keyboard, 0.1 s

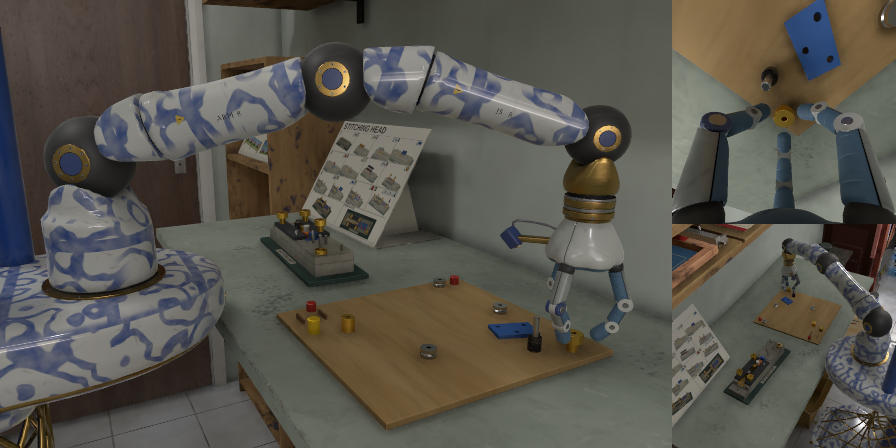R 315 307 661, -1 100 0, 79 0 62, 37, tips 0 -27 147, 23 13 147, -23 13 146. Base. Camera 351, 0 24 97, 100 1 0

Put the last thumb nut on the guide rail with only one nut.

> f1 x7 thumb 0 2 0 index -2 -2 0 middle 2 -1 0
